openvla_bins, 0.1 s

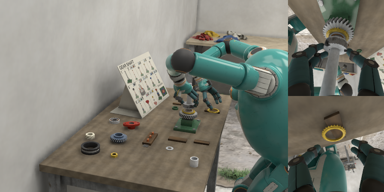R 387 43 2149, 49 87 2, 56 -33 76, 79, tips 0 -49 145, 12 47 146, -12 47 146. L 220 31 1931, 34 64 69, -87 -7 50, 50, tips 0 34 145, 12 -37 147, -12 -28 146. Camera 766, 3 -95 -32

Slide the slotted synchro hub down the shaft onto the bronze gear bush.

128 128 128 128 128 128 160 128 128 128 128 128 128 128 128 128 128 132 129 128 128 128 70 128 128 128 128 128 128 128 128 128
